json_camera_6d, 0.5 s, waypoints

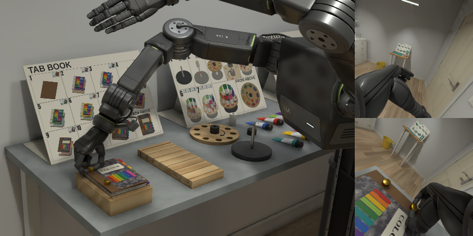R -225 140 1269, -4 94 35, -76 20 -62, 6, tips 14 25 91, 15 50 92, 6 37 62, -8 34 55, -18 33 50. L -141 -206 977, -81 35 47, 38 -31 87, 81, tips 13 10 103, 18 -89 104, 3 -90 105, -11 -90 102, -24 -88 86. Base. Camera 643, 4 -94 -35
{"right": {"position": [-0.225, 0.140, 1.269], "rotation": [0.652, 0.289, -0.701, -0.757, 0.196, -0.623], "gripper": 0.006, "thumb": [0.014, 0.025, 0.091], "index": [0.015, 0.050, 0.092], "middle": [0.006, 0.037, 0.062], "ring": [-0.008, 0.034, 0.055], "little": [-0.018, 0.033, 0.050]}, "left": {"position": [-0.141, -0.206, 0.977], "rotation": [-0.453, -0.884, -0.116, 0.377, -0.308, 0.874], "gripper": 0.081, "thumb": [0.013, 0.010, 0.103], "index": [0.018, -0.089, 0.104], "middle": [0.003, -0.090, 0.105], "ring": [-0.011, -0.090, 0.102], "little": [-0.024, -0.088, 0.086]}, "base": [0.000, 0.000, 0.000]}

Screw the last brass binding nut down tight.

{"right": {"position": [-0.224, 0.140, 1.270], "rotation": [-0.201, 0.332, -0.921, -0.979, -0.110, 0.174], "gripper": 0.000, "thumb": [0.017, 0.046, 0.079], "index": [0.019, 0.031, 0.079], "middle": [0.006, 0.037, 0.057], "ring": [-0.008, 0.034, 0.052], "little": [-0.017, 0.033, 0.047]}, "left": {"position": [-0.141, -0.206, 0.977], "rotation": [-0.452, -0.884, -0.116, 0.377, -0.307, 0.874], "gripper": 0.081, "thumb": [0.013, 0.010, 0.103], "index": [0.018, -0.089, 0.104], "middle": [0.003, -0.090, 0.105], "ring": [-0.011, -0.090, 0.102], "little": [-0.024, -0.088, 0.086]}, "base": [0.000, 0.000, 0.000]}
